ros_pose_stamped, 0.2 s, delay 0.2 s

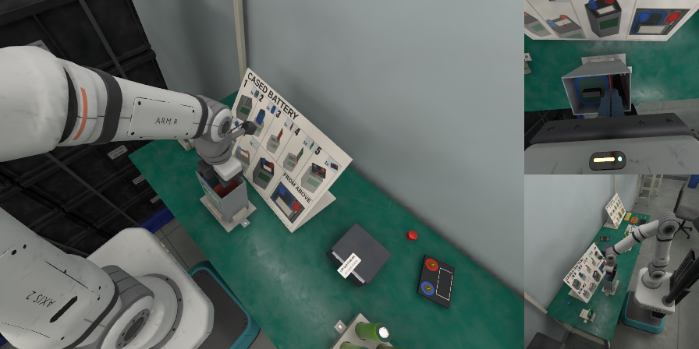R 388 77 985, 0 -1 -100, -7 -100 1, 0. Base. Camera 228 -207 1537, 37 35 -86, 69 -73 0
pose: {position: {x: 0.3875, y: 0.0773, z: 0.9850}, orientation: {x: 0.999, y: -0.036, z: 0.000, w: 0.003}}
gripper: {position: 0.0003}
base: {forward: 0.0000, left: 0.0000, turn_left: 0.000}

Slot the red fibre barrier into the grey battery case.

pose: {position: {x: 0.3876, y: 0.0773, z: 0.9683}, orientation: {x: 0.999, y: -0.036, z: 0.001, w: 0.003}}
gripper: {position: 0.0000}
base: {forward: 0.0001, left: 0.0000, turn_left: 0.000}
